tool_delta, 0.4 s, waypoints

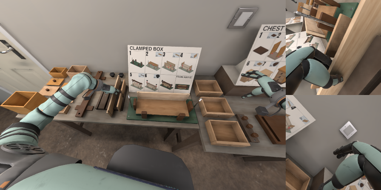R 444 332 280, 4 82 58, 6 -58 82, 81, tips 13 -10 103, 18 89 104, 3 90 105. L -196 496 370, 3 93 37, -100 0 7, 4, tips 13 -29 104, 18 -46 105, 3 -46 105. Base. Head 12 48. Camera 550, -2 81 58, 100 2 0

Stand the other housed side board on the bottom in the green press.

R499499500t500500500i500500500m500500500 L476498442499500499496t501485495i499508497m501505497 B500500500
